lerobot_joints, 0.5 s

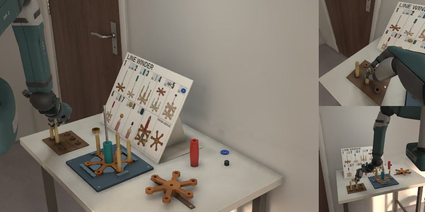R joints -65 68 105 -40 45, 268 531 844, -26 44 -86, 86 51 0, 2, tips 15 34 125, 16 59 126, 7 43 74. Torso joints 786. Camera 184 -971 1538, 28 87 -40, 95 -31 -3
{"j1.pos": -65.1, "j2.pos": 68.0, "j3.pos": 105.2, "j4.pos": -40.2, "j5.pos": 44.9, "grip.pos": 2, "thumb_x.pos": 15.2, "thumb_y.pos": 34.3, "thumb_z.pos": 125.1, "index_x.pos": 15.8, "index_y.pos": 58.6, "index_z.pos": 126.2, "middle_x.pos": 6.5, "middle_y.pos": 43.4, "middle_z.pos": 74.4, "t1.pos": 786.2}

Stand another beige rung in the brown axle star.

{"j1.pos": -64.8, "j2.pos": 64.1, "j3.pos": 108.4, "j4.pos": -39.5, "j5.pos": 44.9, "grip.pos": 0, "thumb_x.pos": 16.3, "thumb_y.pos": 45.4, "thumb_z.pos": 121.0, "index_x.pos": 17.8, "index_y.pos": 48.5, "index_z.pos": 122.1, "middle_x.pos": 6.6, "middle_y.pos": 43.6, "middle_z.pos": 69.3, "t1.pos": 786.2}
